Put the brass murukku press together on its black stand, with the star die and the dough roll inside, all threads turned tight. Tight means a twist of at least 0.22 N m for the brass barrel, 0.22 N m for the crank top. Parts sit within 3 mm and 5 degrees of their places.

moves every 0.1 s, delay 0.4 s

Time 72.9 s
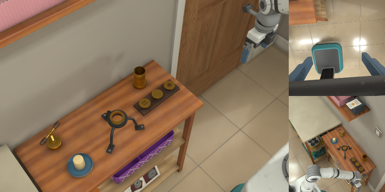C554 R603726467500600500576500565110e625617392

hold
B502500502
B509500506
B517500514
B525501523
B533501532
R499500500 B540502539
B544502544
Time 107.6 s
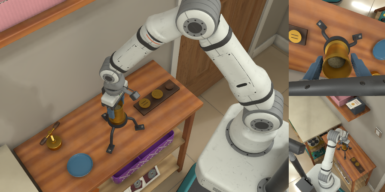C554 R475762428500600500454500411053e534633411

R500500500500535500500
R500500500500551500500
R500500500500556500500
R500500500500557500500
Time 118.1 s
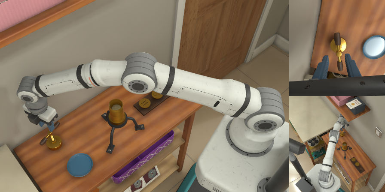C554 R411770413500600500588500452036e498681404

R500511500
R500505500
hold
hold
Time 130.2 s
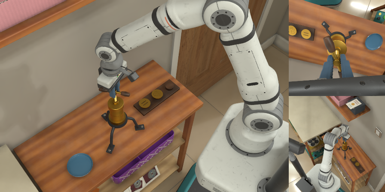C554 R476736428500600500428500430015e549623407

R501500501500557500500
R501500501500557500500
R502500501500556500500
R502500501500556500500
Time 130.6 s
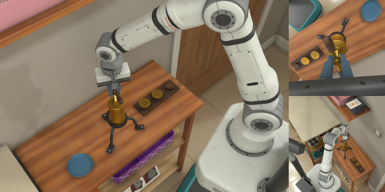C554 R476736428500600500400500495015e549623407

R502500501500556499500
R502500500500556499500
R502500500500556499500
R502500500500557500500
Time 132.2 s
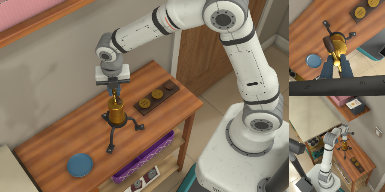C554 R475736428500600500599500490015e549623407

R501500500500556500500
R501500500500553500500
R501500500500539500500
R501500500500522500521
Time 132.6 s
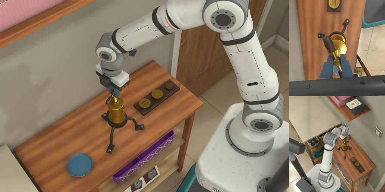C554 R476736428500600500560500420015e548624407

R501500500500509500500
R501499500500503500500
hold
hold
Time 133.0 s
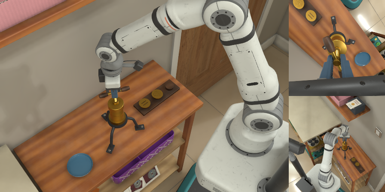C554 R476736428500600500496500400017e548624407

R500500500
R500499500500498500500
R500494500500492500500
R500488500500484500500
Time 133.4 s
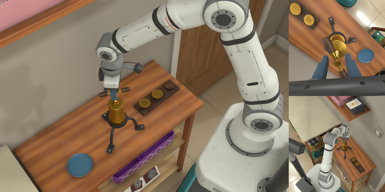C554 R476736428500600500494500400036e549623407

R500485500500480500500
R500487500500478500500
R500492500500468500500
R500497500500457500500
R500500500500452500500
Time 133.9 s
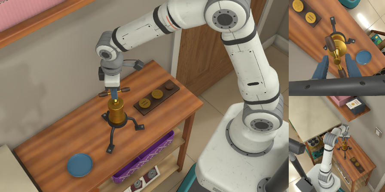C554 R476732428500600500513500401036e551622407

R500500500500451500500
R500500500500450499500
R500500500500450499500
R500500500500450500500
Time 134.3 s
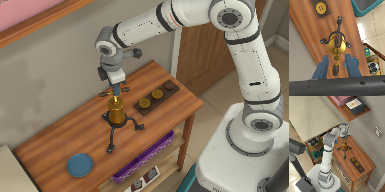C554 R476730428500600500557500418036e552622406

R500500500500450500500
R501500500500451500500
R500500500500451500500
R500500500500450500500
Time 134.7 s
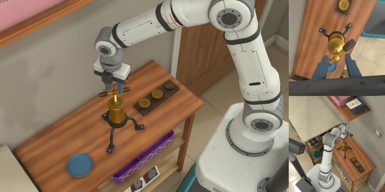C554 R476730428500600500597500477036e551622406

R500499500500450500500
R500500500500450500500
R500501500500452500500
R500506500500463499500
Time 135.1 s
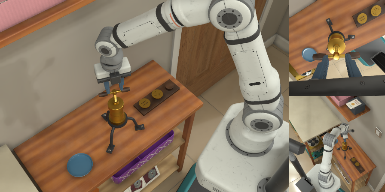C554 R476730428500600500588500547036e552622406

R500512500500474499500
R500514500500479500500
R501512500500481500500
R501507500500488500500
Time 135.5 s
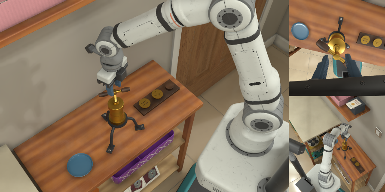C554 R476730428500600500537500593036e551622407

hold
hold
R500499500500500500471
hold
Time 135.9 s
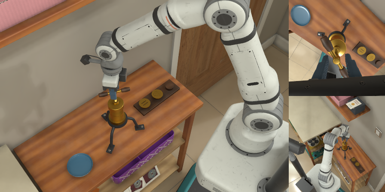C554 R476736428500600500506500600036e549624407

hold
hold
hold
hold
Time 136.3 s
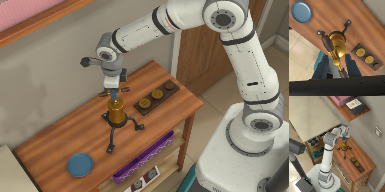C554 R476736428500600500506500600029e548624407

hold
hold
R500500500500523500500
R500500500500545500500
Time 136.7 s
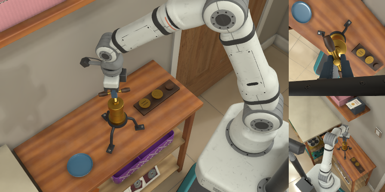C554 R476736428500600500506500600015e548624407

R501500500500555500500
R501500500500555500500
R501500501500555500500
R501500501500555500500
R501500501500555500500
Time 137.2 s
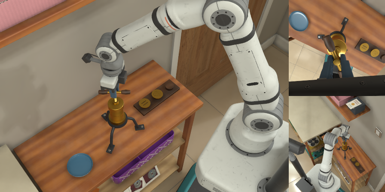C554 R476736428500600500555500584015e548624407

R501500501501555500500
R501500501501555500500
R502500501500555500500
R502500501500555500500
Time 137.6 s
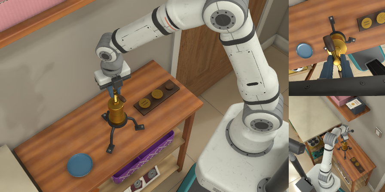C554 R476736427500600500598500519015e548624407

R502500501500553500500
R502500501500544499500
R502500501500534499500
R502500501500529499500
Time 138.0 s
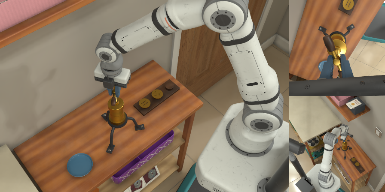C554 R475736428500600500581500442015e549624407

R502500501500526500500
R502500500500517500500
hold
hold
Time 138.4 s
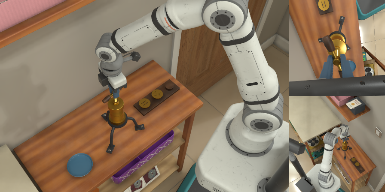C554 R475736428500600500544500410016e548624407

R502500500500502499500
hold
hold
R502500500500502500522
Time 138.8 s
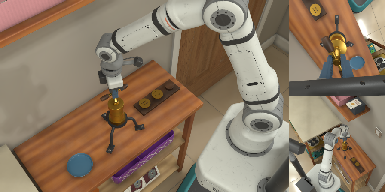C554 R475736428500600500527500404016e548624407

hold
hold
hold
hold
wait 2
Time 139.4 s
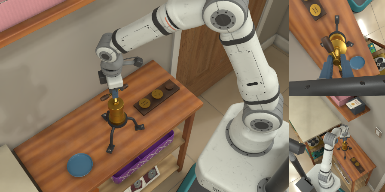C554 R476736428500600500526500403025e549624407

hold
R500489500
R502477500500500500529
R511468497
R521468494500500500540
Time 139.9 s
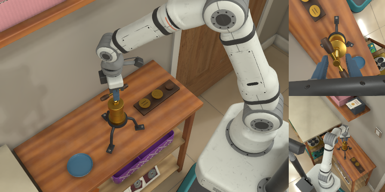C554 R476736428500600500525500403038e549623407

R534478491500500500540
R544490488500500499540
R547498488500500499540
R543502488500499500540
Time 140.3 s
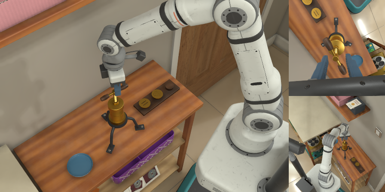C554 R480725426500600500525500403048e558619405

R534503491500500500536
R523503494
R511502497
hold
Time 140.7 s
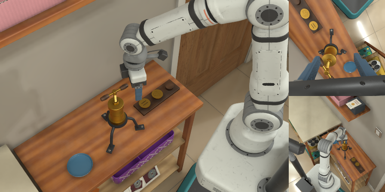C554 R499723421500600500526500403084e574614400

R500500500
hold
hold
hold
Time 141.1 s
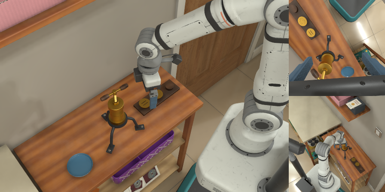C554 R505724420500600500525500403110e579613399

hold
hold
hold
hold
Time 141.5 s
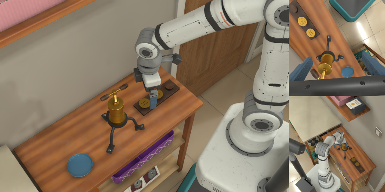C554 R505724420500600500525500403110e579613399

hold
hold
hold
hold
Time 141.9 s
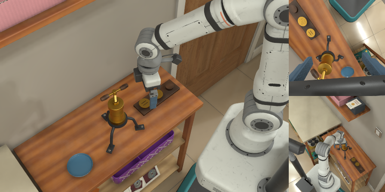C554 R505724420500600500525500403110e579613399

done
